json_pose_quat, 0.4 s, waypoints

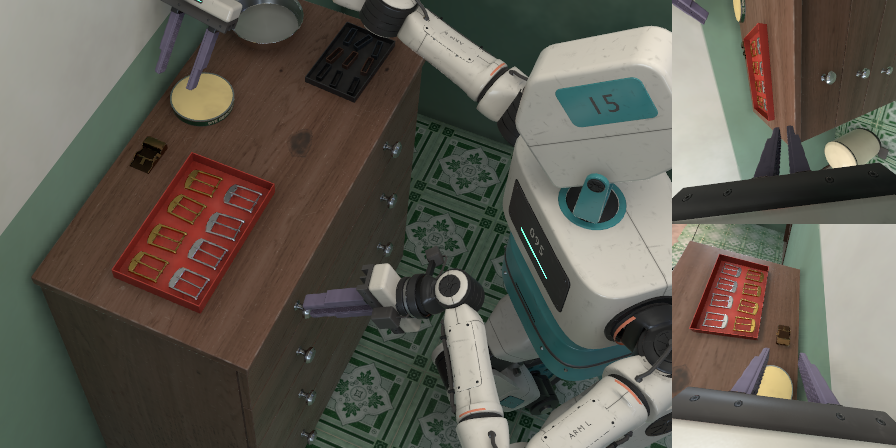R 590 -560 990, 47 28 -84, 68 -72 15, 54. L 487 -68 921, 74 -45 -50, -43 26 -87, 12. Camera 744 803 2495, -18 -53 -83, -95 31 1
{"right": {"position": [0.590, -0.560, 0.990], "rotation": [0.037, -0.882, -0.376, -0.284], "gripper": 0.054}, "left": {"position": [0.487, -0.068, 0.921], "rotation": [0.244, -0.422, 0.756, -0.436], "gripper": 0.012}}

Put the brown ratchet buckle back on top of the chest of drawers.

{"done": true}
